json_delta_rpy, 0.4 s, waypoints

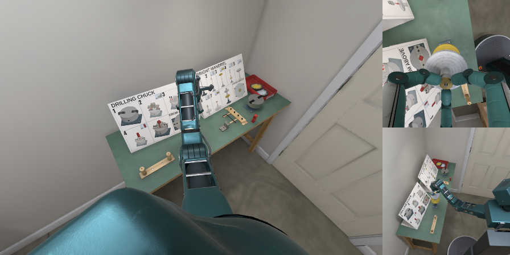R 452 441 260, 0 1 -100, -84 -55 -1, 20, tips 0 -18 137, 16 9 137, -17 10 137. Base. Head 46 52. Camera 82 54 825, 42 44 -79, 72 -69 0

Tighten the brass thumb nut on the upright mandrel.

{"arm": {"position": {"x": -0.1, "y": -1.0, "z": -0.2}, "rotation": {"roll": -0.2, "pitch": 0.0, "yaw": -8.4}, "grip": 0.02, "thumb": {"thumb_x": 0.0, "thumb_y": 19.9, "thumb_z": -15.7}, "index": {"index_x": -25.3, "index_y": -14.7, "index_z": -24.2}, "middle": {"middle_x": 26.4, "middle_y": -14.8, "middle_z": -25.6}}, "base": {"forward": -0.4, "left": 0.0, "turn_left": 0.0}}
